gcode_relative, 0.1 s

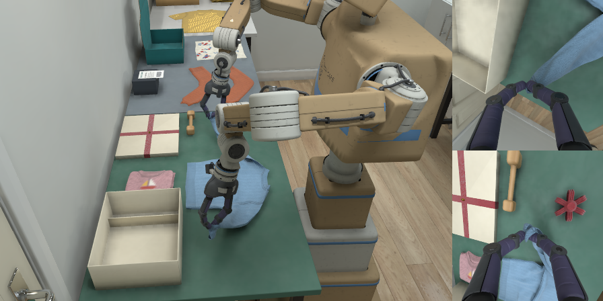R 437 -277 914, 24 -8 -97, -96 -17 -22, 1, tips 0 -11 147, 0 6 147. L 426 278 918, 24 18 -95, -84 -46 -30, 0, tips 0 6 147, 0 -10 147. Base. Camera 392 987 1694, -1 -80 -60, -100 2 -1

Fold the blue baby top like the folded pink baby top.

T1 G91 G1 X0.0 Y0.0 Z0.0 A0.0 B0.0 C0.0 S0.0
